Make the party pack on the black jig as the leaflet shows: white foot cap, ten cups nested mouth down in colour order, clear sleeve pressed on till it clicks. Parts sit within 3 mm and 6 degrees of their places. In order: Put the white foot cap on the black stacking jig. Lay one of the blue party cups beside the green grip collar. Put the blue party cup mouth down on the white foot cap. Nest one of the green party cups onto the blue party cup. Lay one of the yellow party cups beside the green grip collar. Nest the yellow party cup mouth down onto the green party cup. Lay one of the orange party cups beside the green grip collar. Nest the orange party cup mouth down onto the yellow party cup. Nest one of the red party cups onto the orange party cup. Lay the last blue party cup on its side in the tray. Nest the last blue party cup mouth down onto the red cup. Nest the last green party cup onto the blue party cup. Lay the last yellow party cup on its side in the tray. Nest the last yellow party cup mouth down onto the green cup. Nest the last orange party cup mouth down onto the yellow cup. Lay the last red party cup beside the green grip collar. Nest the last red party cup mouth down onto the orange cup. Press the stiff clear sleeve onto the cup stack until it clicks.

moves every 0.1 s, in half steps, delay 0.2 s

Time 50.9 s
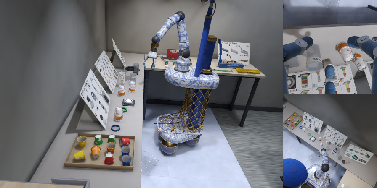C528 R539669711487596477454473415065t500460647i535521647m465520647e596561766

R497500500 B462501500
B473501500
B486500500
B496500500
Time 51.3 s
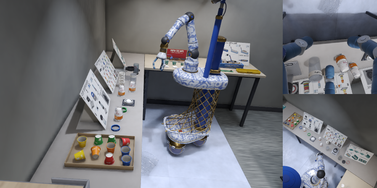C528 R554669710487596477454473415065t500460647i535521647m465520647e613561766

B500503500
B500508500
B500512500
B501515500
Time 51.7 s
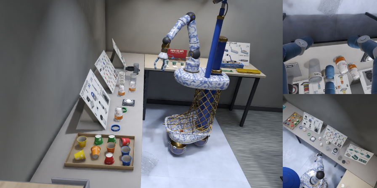C528 R554669708487596477454473415065t500460647i535521647m465520647e614561764

B501519500
B501523500
B500526500
B500529500
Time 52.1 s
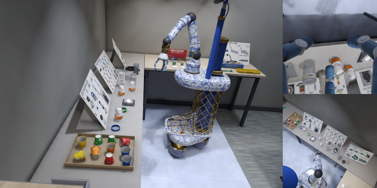C528 R554669700487596477454473415065t500460647i535521647m465520647e613561756

B500533500
B500536500
B500539500
B501542500
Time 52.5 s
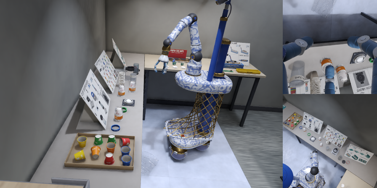C528 R553669686487596477454473415065t500460647i535521647m465520647e613561741

B501545500
B500546500
B500548500
B500551500
